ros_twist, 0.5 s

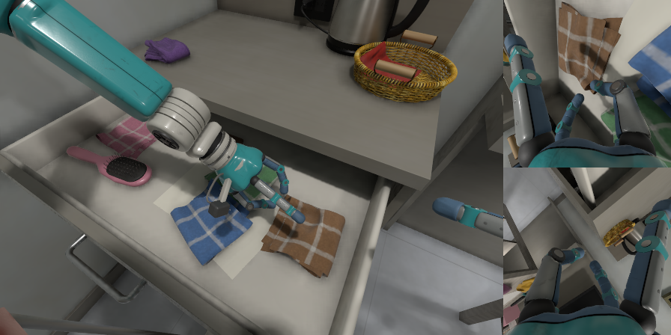R 345 -130 238, 77 18 -61, 59 15 79, 16, tips 0 -15 123, 96 0 109, 0 15 123, -96 0 108. L 381 133 47, 26 -66 -71, -82 24 -52, 18, tips 0 16 123, 93 0 111, 0 -16 123, -97 0 108. Base. Head 31 49. Camera 143 41 412, 56 34 -75, 52 -85 0

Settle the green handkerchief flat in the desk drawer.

right_twist: {linear: {x: 0.000, y: 0.000, z: 0.000}, angular: {x: 0.00, y: 0.00, z: 0.00}}
right_gripper: {position: 0.016}
right_thumb: {thumb_x: 0.000, thumb_y: 0.000, thumb_z: 0.000}
right_index: {index_x: 0.000, index_y: 0.000, index_z: 0.000}
right_middle: {middle_x: 0.000, middle_y: 0.000, middle_z: 0.000}
right_ring: {ring_x: 0.000, ring_y: 0.000, ring_z: 0.000}
left_twist: {linear: {x: 0.001, y: -0.007, z: 0.000}, angular: {x: 0.00, y: 0.00, z: 0.00}}
left_gripper: {position: 0.018}
left_thumb: {thumb_x: 0.000, thumb_y: 0.000, thumb_z: 0.000}
left_index: {index_x: 0.000, index_y: 0.000, index_z: 0.000}
left_middle: {middle_x: 0.000, middle_y: 0.000, middle_z: 0.000}
left_ring: {ring_x: 0.004, ring_y: 0.000, ring_z: 0.005}
cmd_vel: {linear: {x: 0.000, y: 0.000}, angular: {z: 0.000}}
head: {pan: 0.00, tilt: 0.00}
